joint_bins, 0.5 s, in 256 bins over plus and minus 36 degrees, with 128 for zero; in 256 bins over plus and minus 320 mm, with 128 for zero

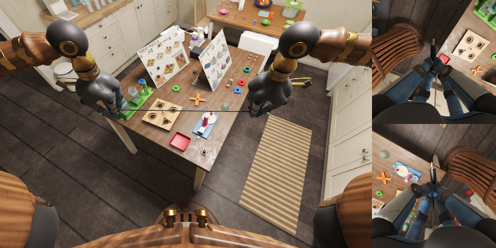R joints 68 97 -87 136 96 -87 -67, 480 -267 437, 0 0 -100, -71 71 0, 0, tips 0 -8 181, 8 0 183, -1 10 183, -10 0 184. L joints 69 89 -83 136 -86 95 112, 481 283 438, 0 0 -100, 70 71 0, 0, tips 0 8 183, 11 -3 184, -2 -6 182, -12 2 182. Torso joints 586. Base. Head 0 57. Camera 105 3 937, 54 0 -84, 0 -100 0

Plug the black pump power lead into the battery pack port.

128 128 128 129 128 128 128 0 128 128 128 128 128 128 128 128 128 128 128 128 128 128 128 129 128 128 128 0 128 128 128 128 128 128 128 128 128 128 128 128 128 135 167 98 128 128
